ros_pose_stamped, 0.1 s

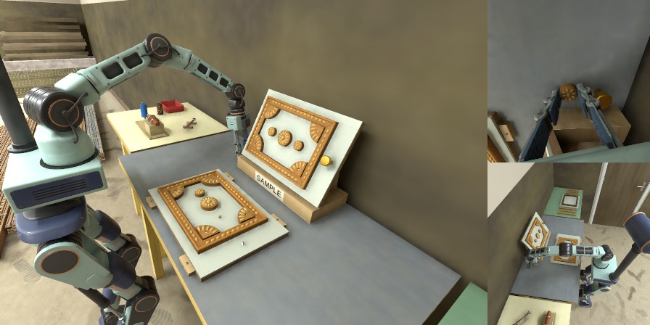R 677 31 7, 5 -20 -98, 96 26 0, 34. Base. Camera 69 -837 558, 50 71 -49, 83 -56 4
pose: {position: {x: 0.6768, y: 0.0313, z: 0.0072}, orientation: {x: 0.603, y: 0.791, z: -0.065, w: 0.084}}
gripper: {position: 0.0343}
base: {forward: 0.0000, left: 0.0000, turn_left: 0.000}

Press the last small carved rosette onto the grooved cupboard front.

pose: {position: {x: 0.6768, y: 0.0313, z: 0.0222}, orientation: {x: 0.603, y: 0.791, z: -0.065, w: 0.084}}
gripper: {position: 0.0247}
